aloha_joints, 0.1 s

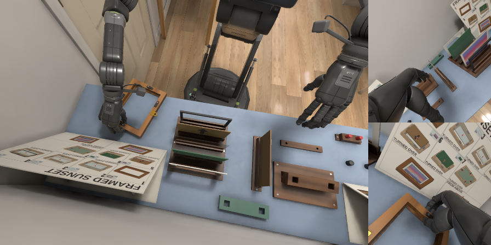R joints 51 43 -59 72 46 -48 28, 601 -315 784, 0 0 -100, 100 4 0, 13, tips 17 34 124, 24 63 125, 6 61 125, -10 43 56, -22 42 50. L joints 35 51 -22 135 45 -102 47, 399 246 992, 0 0 -100, -100 0 0, 96, tips 15 12 123, 21 -106 124, 4 -106 125, -13 -107 122, -28 -104 102. Torso joints 309. Base. Camera 735 -5 1446, -33 -12 -94, -35 94 1
[0.619, 0.883, -0.392, 2.360, 0.786, -1.778, 0.827, 1.00, 0.015, 0.012, 0.123, 0.021, -0.106, 0.124, 0.004, -0.106, 0.125, -0.013, -0.107, 0.122, -0.028, -0.104, 0.102, 0.890, 0.756, -1.038, 1.260, 0.807, -0.830, 0.494, 0.14, 0.017, 0.034, 0.124, 0.024, 0.063, 0.125, 0.006, 0.061, 0.125, -0.010, 0.043, 0.056, -0.022, 0.042, 0.050, 0.309, 0.000, 0.000, 0.000]

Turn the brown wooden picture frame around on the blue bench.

[0.619, 0.883, -0.392, 2.360, 0.786, -1.779, 0.827, 1.00, 0.015, 0.012, 0.123, 0.021, -0.106, 0.124, 0.004, -0.106, 0.125, -0.013, -0.107, 0.122, -0.028, -0.104, 0.102, 0.907, 0.752, -1.059, 1.248, 0.947, -0.788, 0.274, 0.00, 0.014, 0.063, 0.111, 0.022, 0.049, 0.120, 0.005, 0.046, 0.118, -0.010, 0.043, 0.056, -0.022, 0.042, 0.050, 0.309, 0.000, 0.000, 0.000]
